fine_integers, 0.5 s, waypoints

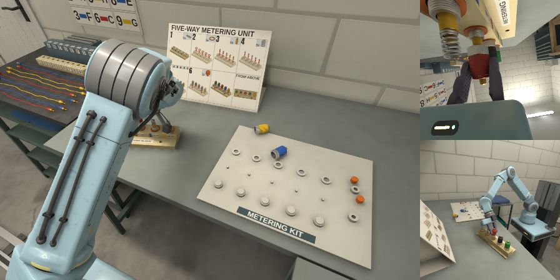R 569 203 94, -12 71 -70, -99 -17 -1, 28. Base. Camera 118 -313 599, 63 33 -70, 42 -91 -5
56909,20273,9410,-19180,16135,7995,2814,0,0,0

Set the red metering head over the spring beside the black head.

56886,20266,8146,-19190,16204,8060,1964,0,9,0
